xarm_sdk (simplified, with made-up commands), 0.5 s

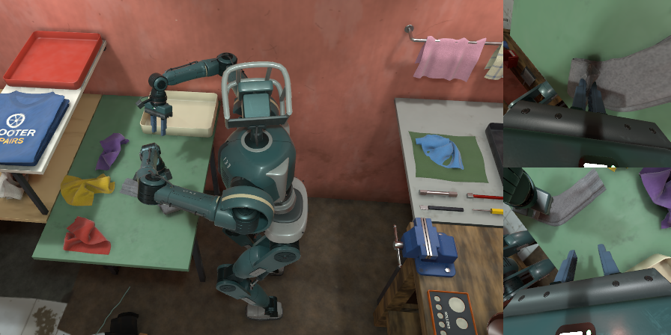R 455 -254 971, 7 41 -91, 88 -46 -14, 40. L 393 -12 842, -23 40 -89, 43 -77 -46, 6. Base. Camera -42 918 2274, 6 -61 -79, -100 -8 -1
right.set_servo_cartesian([455.4, -254.2, 971.1, -171.3, -23.0, 59.2])
right.set_gripper_position(311)
left.set_servo_cartesian([393.1, -11.9, 841.9, -152.4, 0.4, 29.3])
left.set_gripper_position(49)
base.move(0.0, 0.0, 0.0)

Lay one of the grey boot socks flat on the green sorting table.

right.set_servo_cartesian([455.3, -254.2, 971.0, -171.2, -23.0, 59.2])
left.set_servo_cartesian([397.2, -18.9, 827.2, -148.2, 0.3, 29.3])
left.set_gripper_position(59)
base.move(-0.2, 0.1, 0.0)
